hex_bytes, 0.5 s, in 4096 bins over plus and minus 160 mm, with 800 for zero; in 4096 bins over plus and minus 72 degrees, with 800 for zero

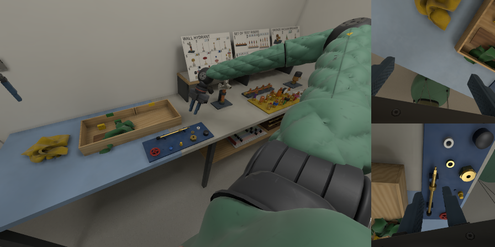R 47 488 667, -30 93 -22, 71 6 -70, 28. L -653 263 398, 0 100 0, 74 0 67, 110. Head -42 41. Camera 1410, 0 66 75, 100 0 0

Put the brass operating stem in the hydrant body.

85E8AFA1285D7BE9B2BDB800800800800800800000800800
